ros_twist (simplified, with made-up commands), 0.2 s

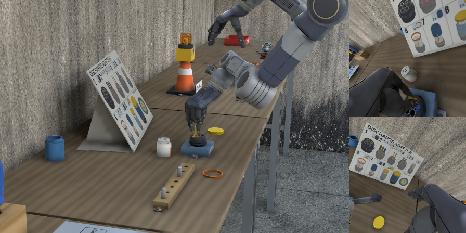R 495 -164 1190, 0 0 -100, 100 0 0, 96, tips 15 -12 123, 21 106 124, 4 106 125, -13 107 122, -28 104 102. L 520 33 942, 4 1 -100, -64 -77 -3, 0, tips 15 -37 125, 16 -55 126, 6 -44 66, -10 -42 59, -21 -41 53. Base. Camera -190 1706 1494, 41 -87 -27, -90 -43 1

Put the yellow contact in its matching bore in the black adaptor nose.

right_twist: {linear: {x: 0.000, y: 0.000, z: 0.000}, angular: {x: 0.00, y: 0.00, z: 0.00}}
right_gripper: {position: 0.096}
right_thumb: {thumb_x: 0.000, thumb_y: 0.000, thumb_z: 0.000}
right_index: {index_x: 0.000, index_y: 0.000, index_z: 0.000}
right_middle: {middle_x: 0.000, middle_y: 0.000, middle_z: 0.000}
right_ring: {ring_x: 0.000, ring_y: 0.000, ring_z: 0.000}
right_little: {little_x: 0.000, little_y: 0.000, little_z: 0.000}
left_twist: {linear: {x: -0.002, y: 0.001, z: -0.029}, angular: {x: 0.00, y: 0.00, z: 0.00}}
left_gripper: {position: 0.000}
left_thumb: {thumb_x: 0.000, thumb_y: 0.000, thumb_z: 0.000}
left_index: {index_x: 0.000, index_y: 0.000, index_z: 0.000}
left_middle: {middle_x: 0.000, middle_y: 0.000, middle_z: 0.000}
left_ring: {ring_x: 0.000, ring_y: 0.000, ring_z: 0.000}
left_little: {little_x: 0.000, little_y: 0.000, little_z: 0.000}
cmd_vel: {linear: {x: 0.000, y: 0.000}, angular: {z: 0.00}}
